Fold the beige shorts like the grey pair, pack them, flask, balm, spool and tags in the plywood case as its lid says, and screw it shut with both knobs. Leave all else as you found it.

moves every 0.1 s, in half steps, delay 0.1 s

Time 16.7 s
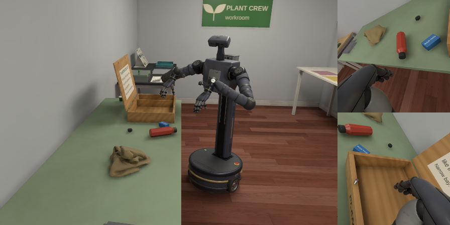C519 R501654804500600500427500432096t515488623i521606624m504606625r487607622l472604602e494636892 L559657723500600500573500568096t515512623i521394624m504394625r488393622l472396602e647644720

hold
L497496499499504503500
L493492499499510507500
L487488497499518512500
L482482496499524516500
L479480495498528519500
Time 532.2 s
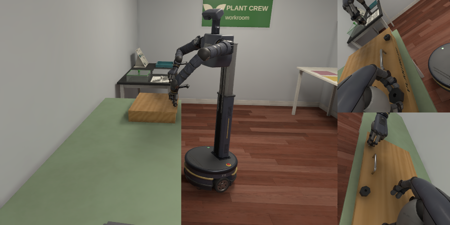C519 R512640867500600500446500416061t515509625i523585626m506585625r490540566l479539560e531581968 L514665778503600501500501400025t515474624i524434625m506433625r490457556l478458551e560562737

L496500497500554500500e484534522
L496500497500554500500e483536524
L496500497498554501500
L495500498498554501500t499481495m500513494
L495500498498554501500
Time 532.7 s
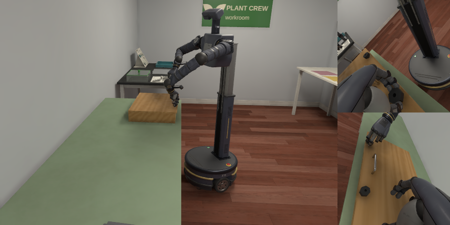C519 R512640867500600500446500416061t515509625i523585626m506585625r490540566l479539560e531581968 L514665778503600500451501413025t514474624i524434625m506433625r490457556l478458551e555568744

L496500500500554500500
L496500500500554500500
L496500500500554500500
L497500499498554501500e480506530
R500500500 L497500499498554501500e488514522
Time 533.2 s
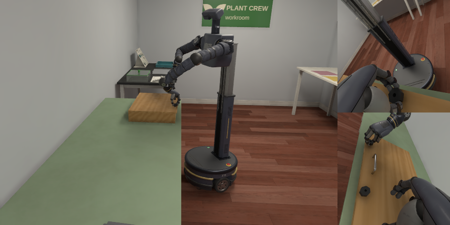C519 R512640867500600500446500416061t515509625i523585626m506585625r490540566l479539560e531581968 L514665778503600498415502447025t513474624i524434625m506433625r490457556l478458551e548570753

L496500500500554500500
L498500501500554500500t502481494m500514494e488506522
L498500501500552500500e493510517
L498500501500544500500e500514509
L498500501500532500500
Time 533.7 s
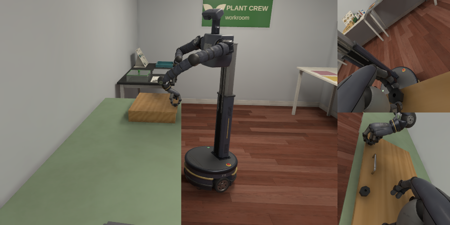C519 R512640867500600500446500416061t515509625i523585626m506585625r490540566l479539560e531581968 L514665778502600497400502494025t514474624i524434625m506433625r490457556l478458551e546573757

L497500499501516502500
L497500499499506503500
hold
L497500499500500500500
hold
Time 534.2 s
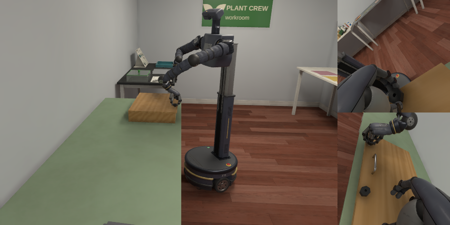C519 R512640867500600500446500416061t515509625i523585626m506585625r490540566l479539560e531581968 L514665778500600497400501505025t514474624i524434625m506433625r490457556l478458551e546573758

hold
L500500500500510500500
L500500500500522500500
L500500500500538500500
L500500500500548500500e499502503
